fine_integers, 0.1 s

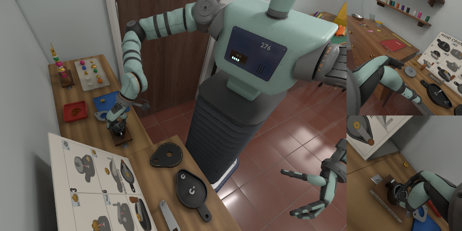R 522 -230 40, -1 0 -100, 98 -18 -1, 0, tips 15 30 89, 16 47 92, 5 38 54. L 340 323 154, 54 -71 -45, -72 -67 19, 81, tips 13 10 103, 18 -89 104, 3 -89 105. Base. Camera 682 184 601, -50 -42 -76, -71 70 8
52201,-22964,4004,-24121,-20030,58,4,1532,2986,8938,1593,4723,9236,514,3779,5410,33953,32274,15395,21425,-7918,11873,8060,1271,1027,10333,1783,-8899,10428,342,-8947,10526,0,0,0

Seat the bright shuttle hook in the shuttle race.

52188,-22969,3969,-24123,-20037,41,994,1432,2186,9138,1495,5357,9260,514,3679,5810,33953,32273,15397,21426,-7915,11867,8060,1268,1024,10334,1784,-8896,10429,342,-8945,10527,-2,-6,1
